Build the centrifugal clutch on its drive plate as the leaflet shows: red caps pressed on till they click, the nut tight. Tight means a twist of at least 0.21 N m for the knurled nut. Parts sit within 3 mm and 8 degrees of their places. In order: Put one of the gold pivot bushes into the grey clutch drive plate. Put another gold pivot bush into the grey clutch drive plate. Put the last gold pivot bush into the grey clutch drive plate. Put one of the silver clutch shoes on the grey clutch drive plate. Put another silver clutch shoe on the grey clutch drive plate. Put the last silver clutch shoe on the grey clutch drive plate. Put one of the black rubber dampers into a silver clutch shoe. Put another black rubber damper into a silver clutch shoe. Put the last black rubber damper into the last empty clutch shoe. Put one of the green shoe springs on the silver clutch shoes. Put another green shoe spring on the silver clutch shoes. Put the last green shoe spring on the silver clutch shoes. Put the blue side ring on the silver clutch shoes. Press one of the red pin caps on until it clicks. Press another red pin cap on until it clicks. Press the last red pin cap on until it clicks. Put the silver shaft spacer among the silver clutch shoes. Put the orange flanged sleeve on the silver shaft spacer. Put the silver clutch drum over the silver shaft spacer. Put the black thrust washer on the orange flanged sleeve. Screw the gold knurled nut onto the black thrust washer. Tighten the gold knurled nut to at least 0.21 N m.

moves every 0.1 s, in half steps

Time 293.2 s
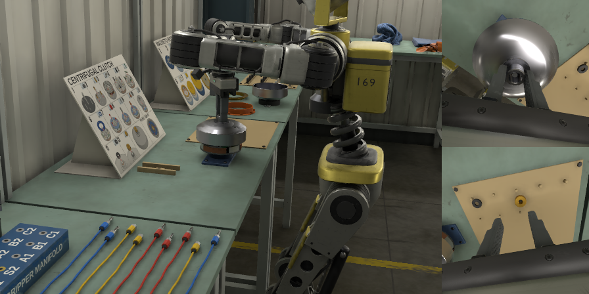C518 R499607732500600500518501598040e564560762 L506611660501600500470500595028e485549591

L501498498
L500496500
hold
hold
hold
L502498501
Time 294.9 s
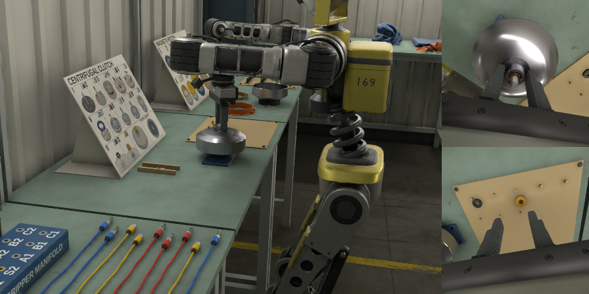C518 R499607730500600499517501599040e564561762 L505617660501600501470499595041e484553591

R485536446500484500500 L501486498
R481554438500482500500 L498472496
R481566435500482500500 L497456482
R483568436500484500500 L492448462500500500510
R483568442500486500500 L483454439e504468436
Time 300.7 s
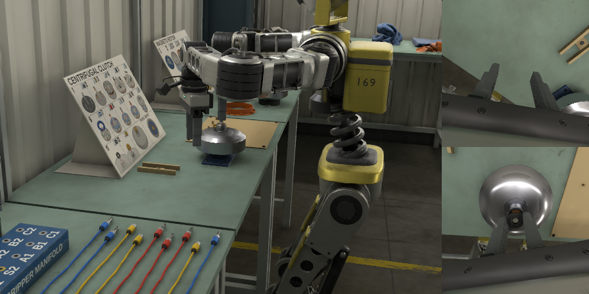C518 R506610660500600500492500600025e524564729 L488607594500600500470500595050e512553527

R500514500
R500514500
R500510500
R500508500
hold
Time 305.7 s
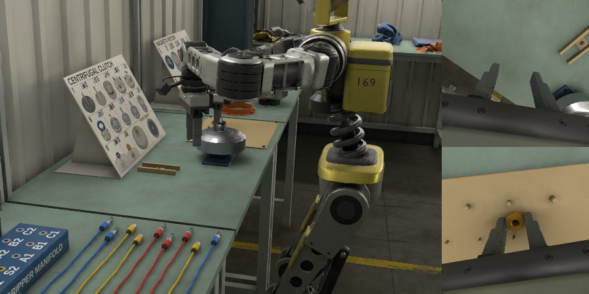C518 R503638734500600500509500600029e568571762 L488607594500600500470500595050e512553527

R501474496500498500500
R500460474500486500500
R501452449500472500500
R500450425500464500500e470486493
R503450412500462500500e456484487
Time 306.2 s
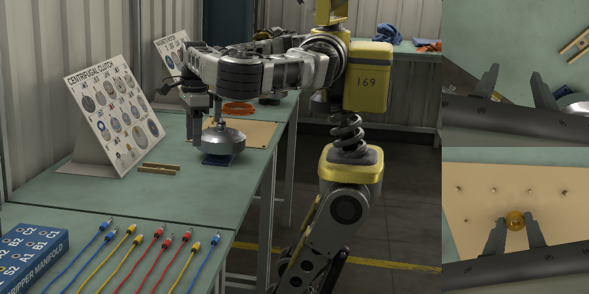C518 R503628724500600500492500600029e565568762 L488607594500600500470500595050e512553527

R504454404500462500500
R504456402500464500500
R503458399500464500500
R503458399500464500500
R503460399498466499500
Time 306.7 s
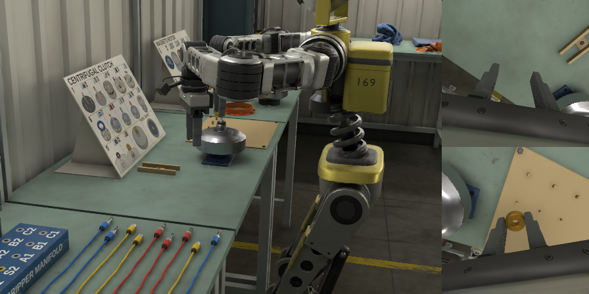C518 R504616698499600500459500591029e549566754 L488607594500600500470500595050e512553527

R503462399498466499500
R503466399500464500500
R503468399500462500500
R504472402500462500500
R503478409500464500500
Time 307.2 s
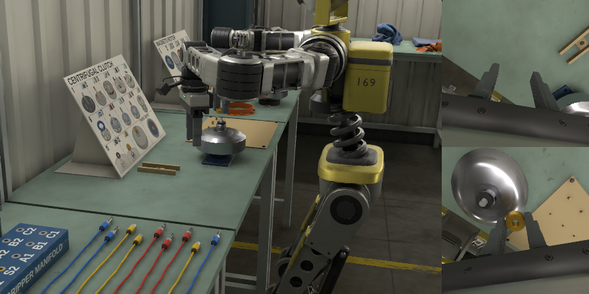C518 R505607671500600500431500573029e530563738 L488607594500600500470500595050e512553527

R503492430500468500500
R501504452497472500500
R499506476497484500500
hold
hold
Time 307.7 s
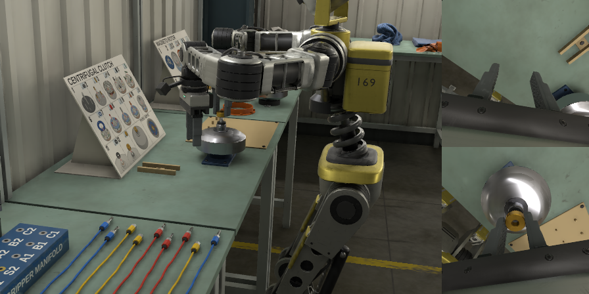C518 R505606660500600499418500558029e524562729 L488607594500600500470500595050e512553527

hold
R500504500
R500508500
R500508500
R500508500
R500508500
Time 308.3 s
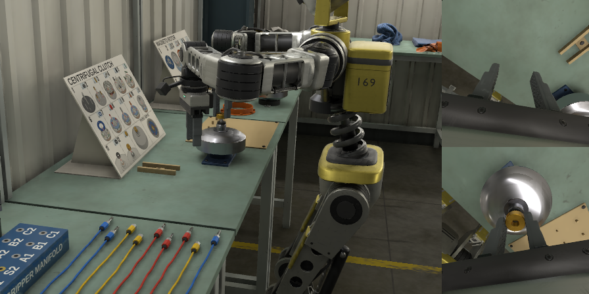C518 R505608659500600499419500558029e524563729 L488607594500600500470500595050e512553527

R500506500
R500506500
hold
R500502500
hold
hold
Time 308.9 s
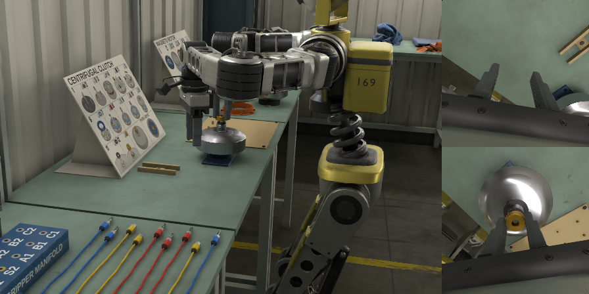C518 R505609660500600500419500558029e524564729 L488607594500600500470500595050e512553527

R500502500500524500500
R500502500500552500500
R500502500500578500500
R500502500500596500500
R500502500500606500500
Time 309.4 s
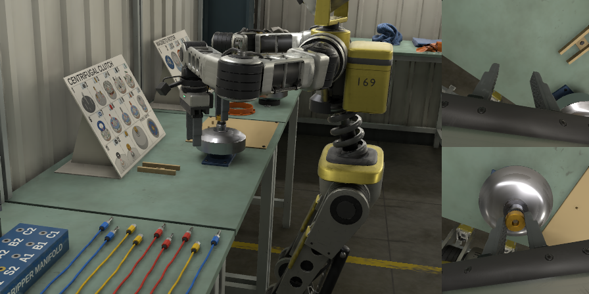C518 R505610660500600500468500595029e524565729 L488607594500600500470500595050e512553527

R500502500500608500500
R500502500500608500500
R500502500500608500500
R500502500500608500500
R500502500500608500500
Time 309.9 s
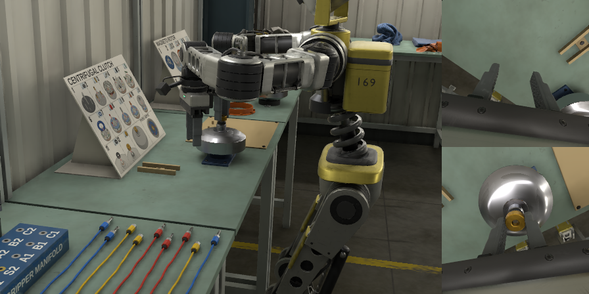C518 R505610660500600500562500579029e524566729 L488607594500600500470500595050e512553527

R500502500500608500500
R500502500500608500500
R500502500500608500500e498488499
R500502500500608500500e499474504
R500502500500608500500
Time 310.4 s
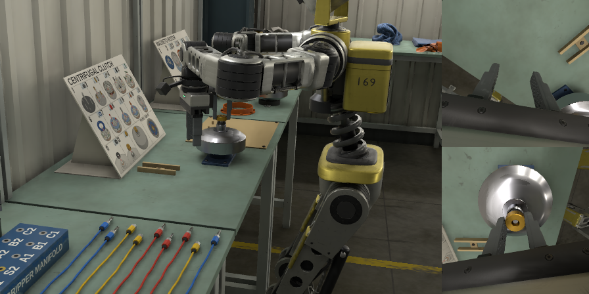C518 R505610660500600500600500492029e524564729 L488607594500600500470500595050e512553527

R500502500500608500500
R500502500500608500500
R500502500500608500500
R500502500500610500500
R500502500500610500500
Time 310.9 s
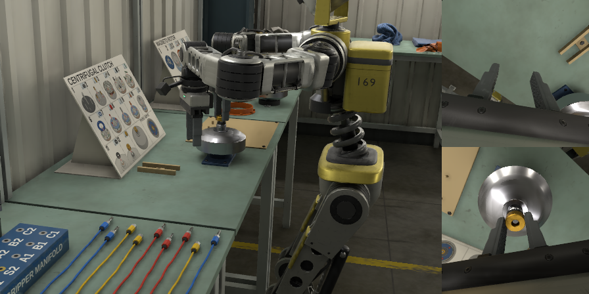C518 R505610660500600500547500412029e524565729 L488607594500600500470500595050e512553527

R500502500500608500500
R500502500500608500500
R500502500500608500500
R500502500500608500500
R500502500500608500500
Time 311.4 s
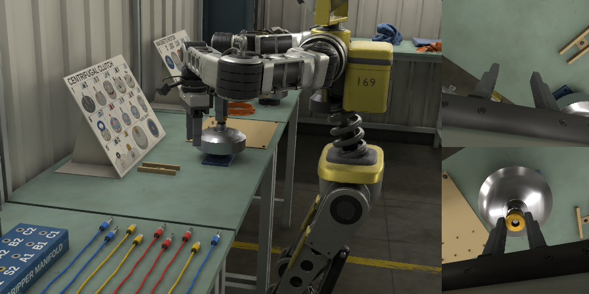C518 R505610660500600500452500412029e524566728 L488607594500600500470500595050e512553527

R500502500500608500500e500500500
R500502500500608500500e499480502
R500502500500604500500
R500502500500588500500
R500502500500568500500
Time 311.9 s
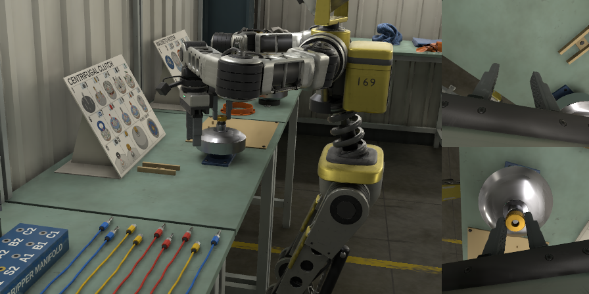C518 R505610660500600500402500482029e524564729 L488607594500600500470500595050e512553527

R500502500500538500500
hold
hold
R500502500500500500510
R500502500500500500509
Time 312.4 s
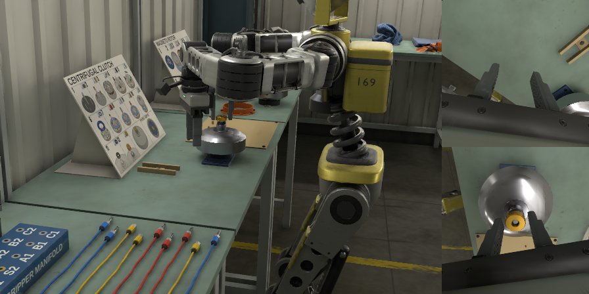C518 R505610660500600500400500493039e524565729 L488607594500600500470500595050e512553527

hold
hold
R500500500500496500500
R500500500500474500500
R500500500500448500500
R500500500500422500500
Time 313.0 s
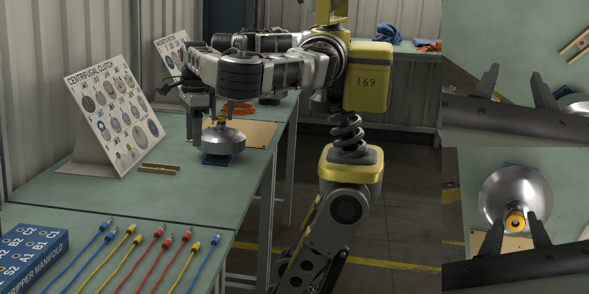C518 R505610660500600500403500475038e524565729 L488607594500600500470500595050e512553527

R500500500500402500500
R500498500500392500500
R500498500500390500500
R500500500500390500500
R500500500500390500500
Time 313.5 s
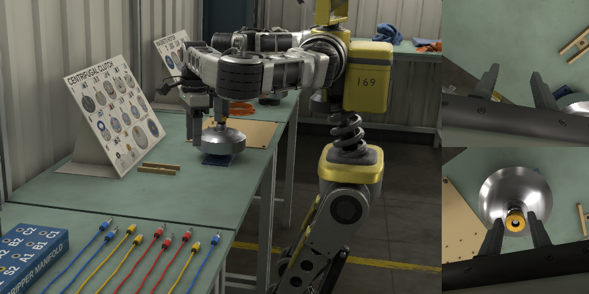C518 R505610660500600500465500406038e524563729 L488607594500600500470500595050e512553527

R500500500500392500500
R500500500500392500500
R500500500500390500500
R500500500500390500500
R500500500500390500500
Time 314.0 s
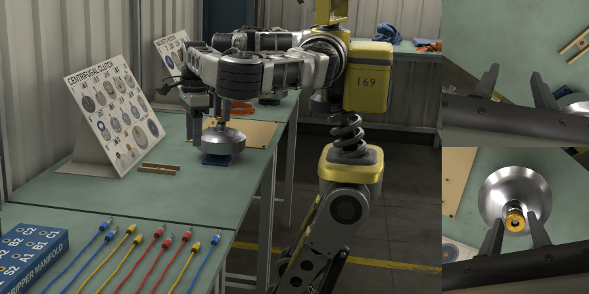C518 R505610660500600501560501420038e524562729 L488607594500600500470500595050e512553527

R500500500500390500500
R500500500498390499500
R500500500498390499500
R500500500500390500500
R500500500500390500500
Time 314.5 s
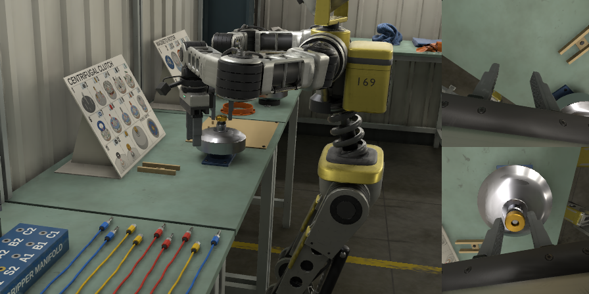C518 R506610660500600500600500509038e524562729 L488607594500600500470500595050e512553527

R500500500500390500500
R500500500500392500500
R500498500500392500500
R500498500500390500500
R500500500500390500500
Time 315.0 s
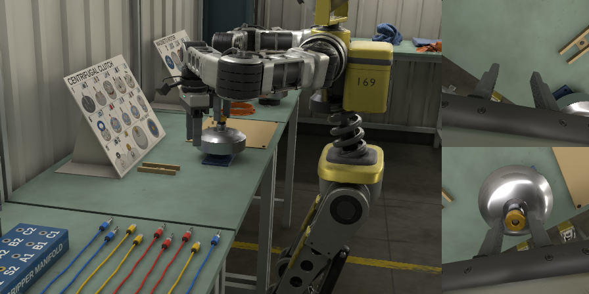C518 R505610660500600500546500589038e524561729 L488607594500600500470500595050e512553527

R500500500500390500500
R500500500500390500500
R500500500500394500500
R500500500500410500500
R500500500500432500500
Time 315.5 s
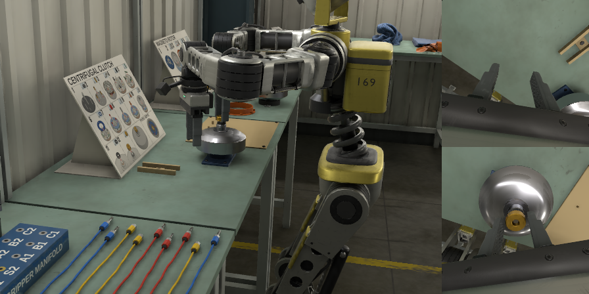C518 R505610660500600500454500589038e524560729 L488607594500600500470500595050e512553527

R500500500500464500500
R500500500500488500500
hold
R500500500500500500462
hold
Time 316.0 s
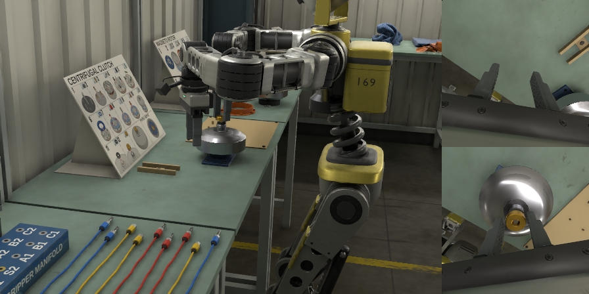C518 R505610660500600500440500580029e524560729 L488607594500600500470500595050e512553527

hold
hold
R500500500500504500500
R500500500500524500500
R500500500500550500500
R500500500500578500500
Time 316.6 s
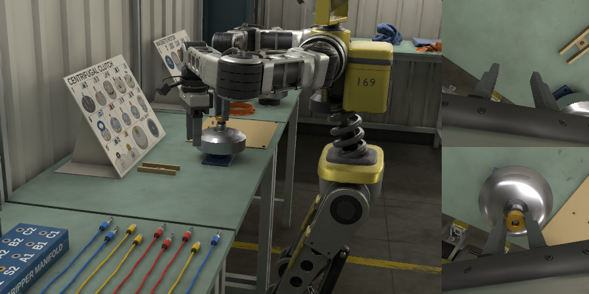C518 R505610660500600500456500590029e524560729 L488607594500600500470500595050e512553527

R500500500500600500500
R500500500500608500500e500498500
R500500500500610500500
R500500500500610500500
R500500500500610500500
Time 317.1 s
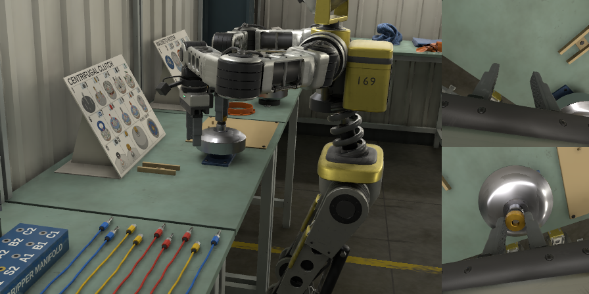C518 R505610660499600500548500588029e524561729 L488607594500600500470500595050e512552527

R500500500500610500500
R500500500500610500500
R500500500500610500500
R500500500500610500500
R500500500500610500500e500496503
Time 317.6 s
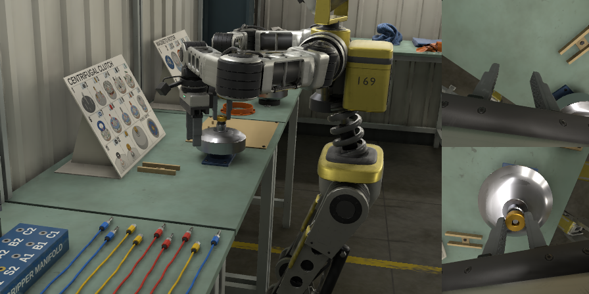C518 R505610660500600501600500506029e524562729 L488607594500600500470500595050e512552527

R500500500500610500500
R500500500500610500500
R500500500500610500500
R500500500500610500500
R500500500500610500500
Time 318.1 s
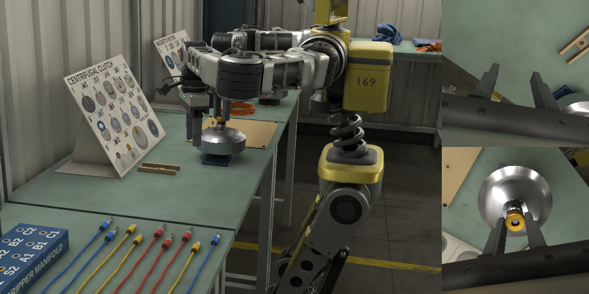C518 R505610660500600500558500419029e524562729 L488607594500600500470500595050e512553527

R500500500500610500500
R500500500500608500500
R500500500500608500500
R500500500500610500500
R500500500500610500500
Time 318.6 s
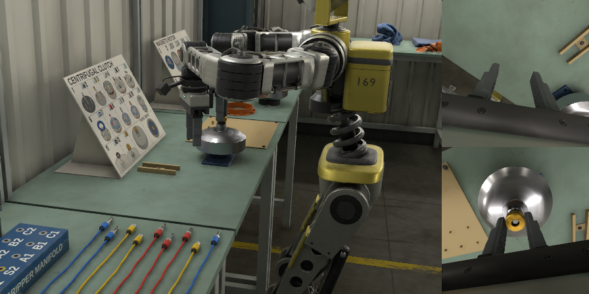C518 R505610660501600500463500407029e524563729 L488607594500600500470500595050e512553527

R500500500500610500500
R500500500500610500500
R500500500500606500500
R500500500500590500500
R500500500500568500500
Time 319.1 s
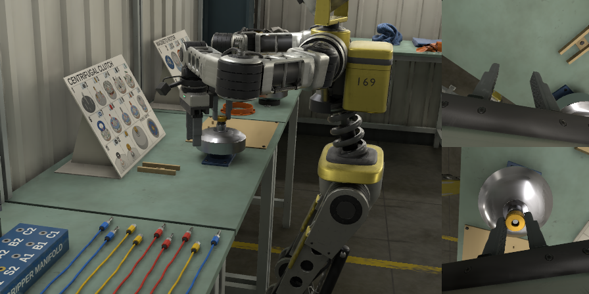C518 R505610660500600499403500476029e524564729 L488607594500600500470500595050e512553527

R500500500500538500500
hold
hold
hold
R500500500500500500510
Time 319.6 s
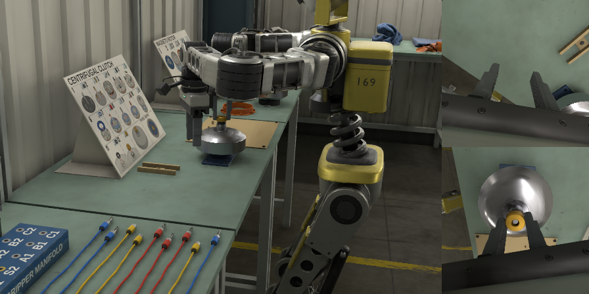C518 R505610660500600499400500493029e524564729 L488607594500600500470500595050e512553527

R500500500500500500509
hold
hold
R501500498500488500500
R501500498500464500500
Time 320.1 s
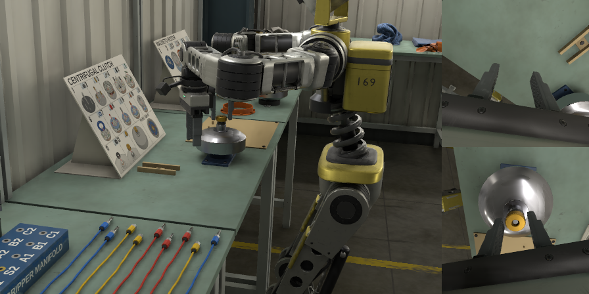C518 R506610660500600499401500486038e524564729 L488607594500600500470500595050e512553527

R500500500500434500500
R500500500500410500500
R500500500500396500500
R500500500500392500500
R500500500500390500500
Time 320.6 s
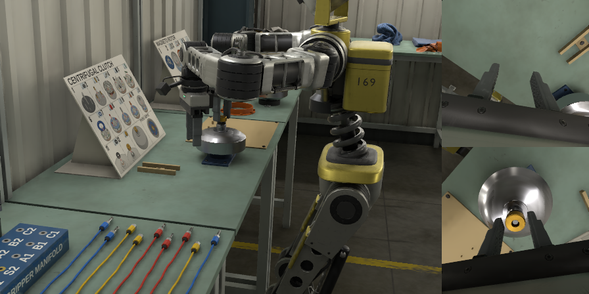C518 R506610659501600500447500415038e524564729 L488607594500600500470500595050e512553527

R500500500502390501500
R499500502502390501500
R499500502500390500500
R500500500498390499500
R500500500500390500500
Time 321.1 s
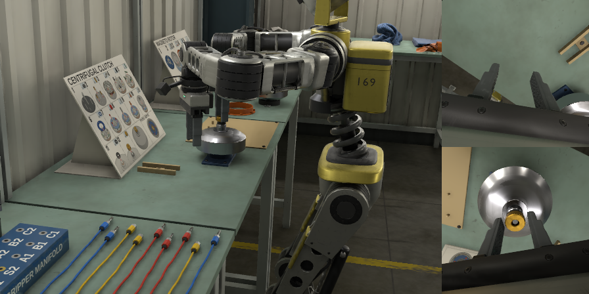C518 R505610660500600500543500410038e524562729 L488607594500600500470500595050e512553527

R500500500500390500500
R500500500500390500500
R500500500500392500500
R500500500500392500500
R500500500500390500500
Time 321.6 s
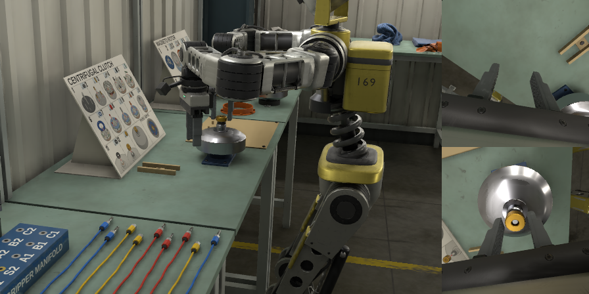C518 R505610660500600501599500488038e524562729 L488607594500600500470500595050e512553527

R500500500500390500500
R500500500500390500500
R500500500500390500500
R500500500500390500500
R500500500500390500500
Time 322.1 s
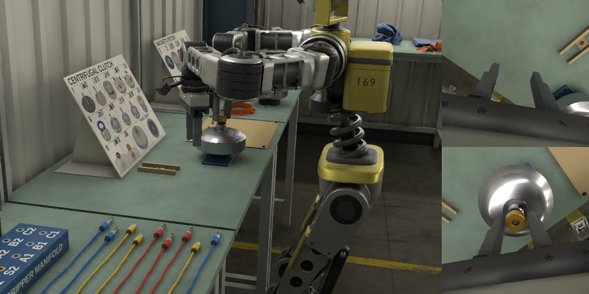C518 R505610660499600500563501578038e524561729 L488607594500600500470500595050e512553527

R500500500500390500500
R500500500501392498500
R500500500501392498500
R500500500500390500500
R500500500500400500500
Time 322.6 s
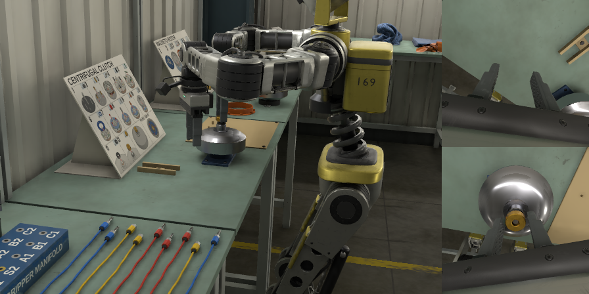C518 R505610660500600500468500595038e524560729 L488607594500600500470500595050e512553527

R500500500500420500500
R500500500500448500500
R500500500500476500500
hold
hold
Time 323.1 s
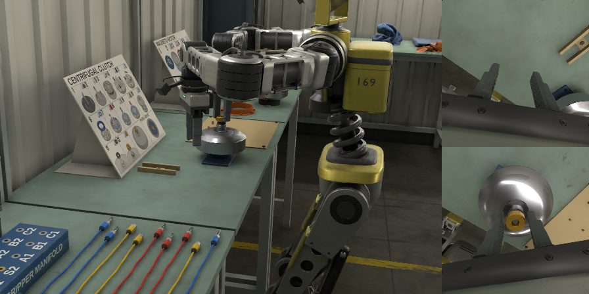C518 R505610660500600500440500580038e524560729 L488607594500600500470500595050e512553527

R500500500500502500462
hold
hold
hold
R500500500500512500500
R500500500500536500500
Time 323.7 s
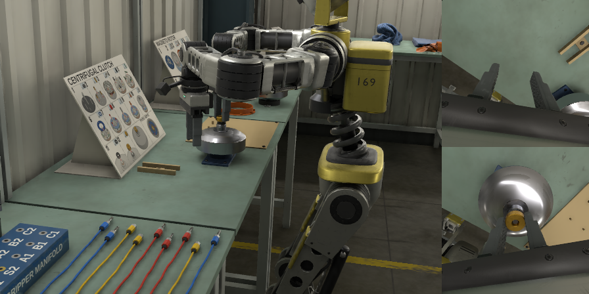C518 R505610660500600500443500582029e524560729 L488607594500600500470500595050e512553527

R500500500500566500500
R500500500500590500500
R500500500500604500500
R500500500500608500500
R500500500500610500500
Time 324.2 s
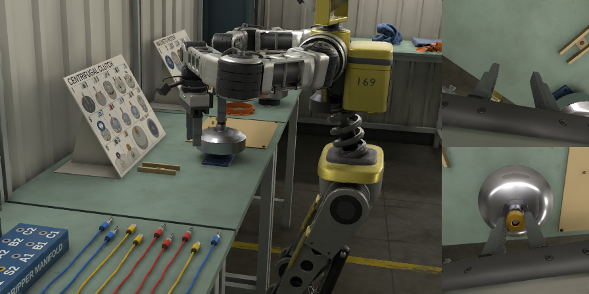C518 R505610660500600500520500598029e524561729 L488607594500600500470500595050e512553527

R500500500500610500500
R500500500500610500500e500498500
R500500500500610500500
R500500500500610500500
R500500500500610500500
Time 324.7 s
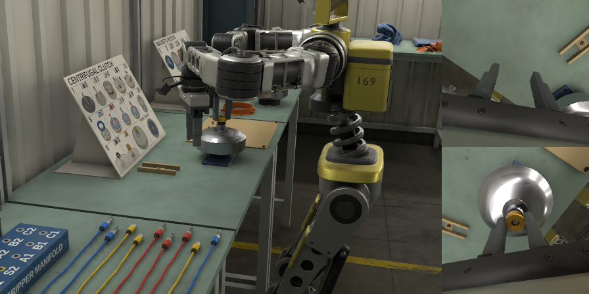C518 R505610660500600500593500536029e524561729 L488607594500600500470500595050e512552527

R500500500500610500500
R500500500500610500500
R500500500500610500500
R500500500500610500500
R500500500500610500500
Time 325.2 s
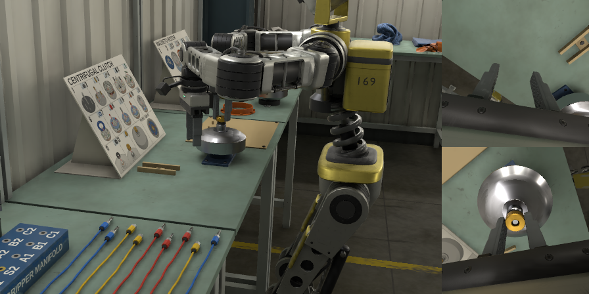C518 R505610660500600500580500440029e524562729 L488607594500600500470500595050e512552527

R500500500500610500500
R500500500500610500500e500496503
R500500500500610500500
R500500500500610500500
R500500500500610500500
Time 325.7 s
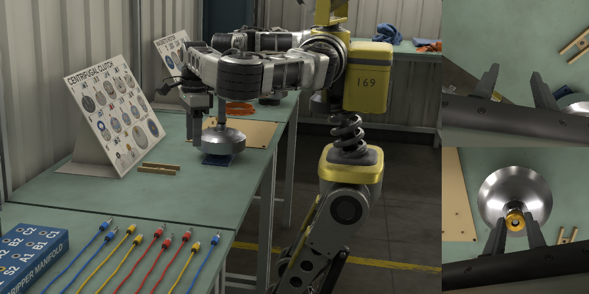C518 R505610660500600500492500400029e524562729 L488607594500600500470500595050e512553527

R500500500500610500500
R500500500500610500500
R500500500500610500500
R500500500500608500500
R500500500500598500500
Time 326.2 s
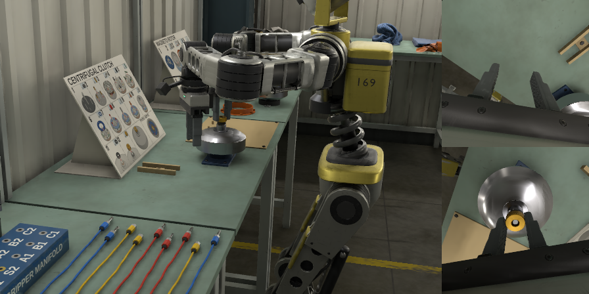C518 R505610660500600500411500454029e524564729 L488607594500600500470500595050e512553527

R500500500500580500500
R500500500500552500500
R500500500500524500500
hold
hold
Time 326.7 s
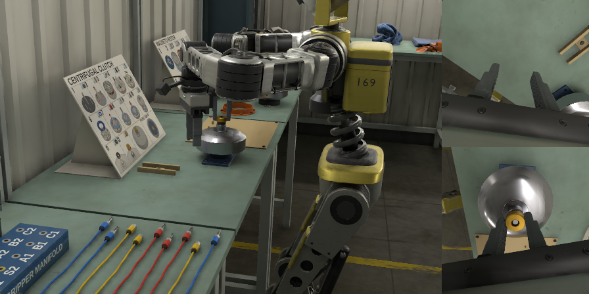C518 R505610660500600500400500493029e524564729 L488607594500600500470500595050e512553527

R500500500500500500510
R500500500500500500509
hold
hold
R500500500500496500500
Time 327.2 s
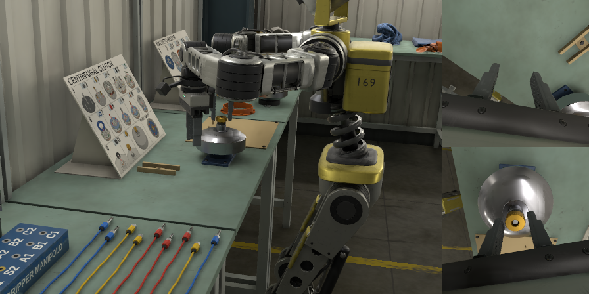C518 R505610660500600500400500493038e524564729 L488607594500600500470500595050e512553527

R500500500500476500500
R500500500500450500500
R500500500500422500500
R500500500500402500500
R500500500500392500500
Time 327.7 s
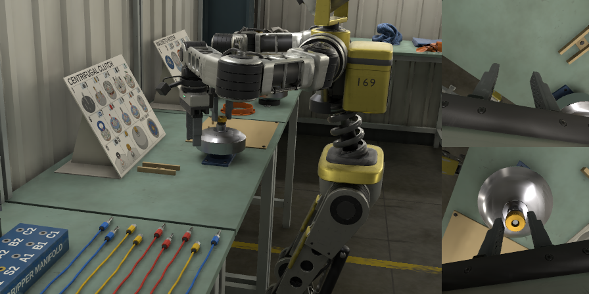C518 R505610660500600500424500435038e524564729 L488607594500600500470500595050e512553527

R500500500500390500500
R500500500500390500500
R500500500500390500500
R500500500500390500500
R500500500500390500500
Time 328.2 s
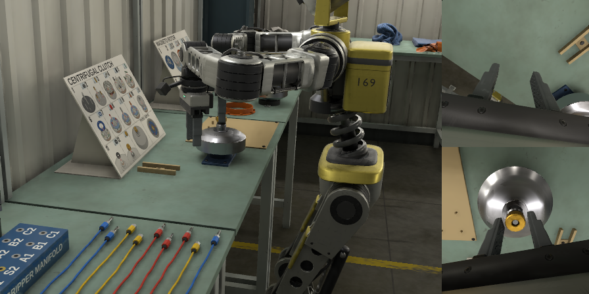C518 R505610660501600500514500401038e524563729 L488607594500600500470500595050e512553527

R500500500500390500500
R500500500500390500500
R500500500500390500500
R500500500500390500500
R500500500500390500500
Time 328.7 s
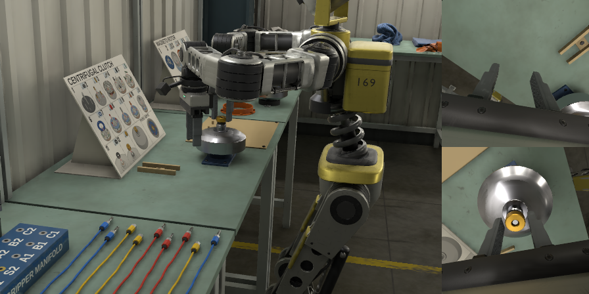C518 R505610660500600501591500460038e524562729 L488607594500600500470500595050e512553527

R500500500500392500500
R500500500500392500500
R500500500500390500500
R500500500498390499500
R500500500498390499500
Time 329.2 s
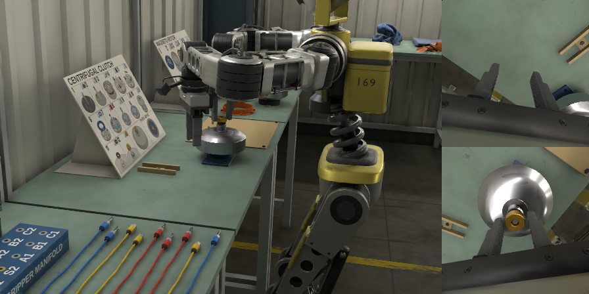C518 R505610660500600500583500556038e524561729 L488607594500600500470500595050e512553527

R500500500500390500500
R500500500500390500500
R500500500500390500500
R500500500500390500500
R500500500500390500500
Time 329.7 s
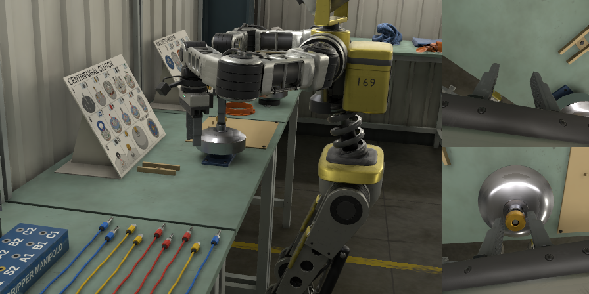C518 R505610660500600500497500600038e524561729 L488607594500600500470500595050e512553527

R500500500500394500500
R500500500500412500500
R500500500500434500500
R500500500500462500500
hold
